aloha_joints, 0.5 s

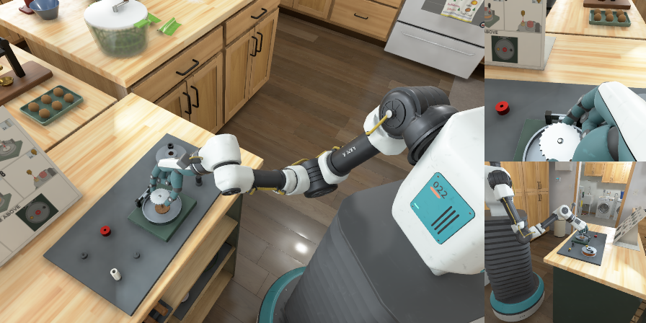R joints 11 16 114 -4 -78 75, 526 -337 93, 50 29 -82, 50 -86 0, 26, tips 14 18 124, 15 73 125, 6 45 63, -10 43 56, -22 42 51. Torso joints 365. Camera 505 149 798, -24 -59 -77, -95 31 6
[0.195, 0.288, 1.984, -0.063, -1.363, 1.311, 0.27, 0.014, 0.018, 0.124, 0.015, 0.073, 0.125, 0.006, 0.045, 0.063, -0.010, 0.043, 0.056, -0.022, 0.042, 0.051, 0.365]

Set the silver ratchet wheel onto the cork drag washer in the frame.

[0.175, 0.278, 1.963, -0.076, -1.322, 1.315, 0.12, 0.015, 0.033, 0.121, 0.016, 0.058, 0.122, 0.006, 0.045, 0.063, -0.011, 0.043, 0.056, -0.022, 0.042, 0.051, 0.365]
